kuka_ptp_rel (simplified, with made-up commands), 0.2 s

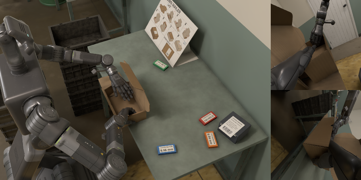R joints 47 45 -90 110 6 -33 -4, 425 -94 28, 69 -10 -72, 6 99 -8, 7, tips 15 42 125, 21 65 124, 4 62 124, -12 64 121, -27 66 109. L joints 31 35 -48 71 111 -59 -80, 426 113 6, -7 -41 -91, -19 90 -39, 28, tips 55 -104 75, 27 -144 96, 4 -150 106, -17 -144 98, -40 -123 85. Torso joints 374. Base. Camera 72 -1005 1415, 25 60 -76, 91 -41 -3

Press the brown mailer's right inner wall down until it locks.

R: PTP_REL {A1 -1.38, A2 -0.06, A3 0.68, A4 -0.50, A5 -1.92, A6 0.82, A7 0.40}
R: GRIP(0.0)
L: SET_thumb({thumb_x 1.4, thumb_y 0.2, thumb_z 0.0})
